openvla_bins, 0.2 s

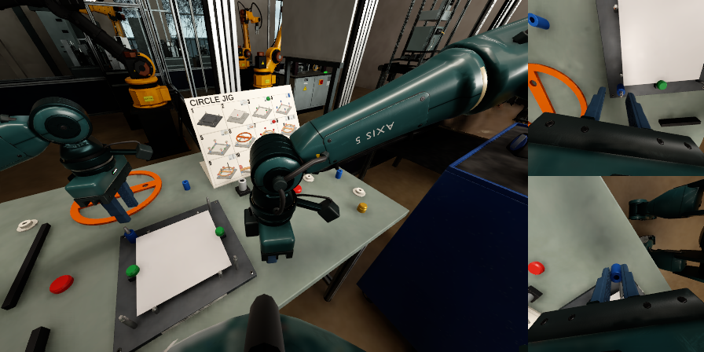R 13 149 351, 0 79 62, 11 61 -78, 19. L -313 78 404, 0 79 62, 20 61 -77, 36. Base. Head 0 38. Camera 1264, 0 -79 -61

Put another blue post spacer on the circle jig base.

99 120 119 128 137 134 1 145 114 152 126 122 125 85 128 128 128 128 128
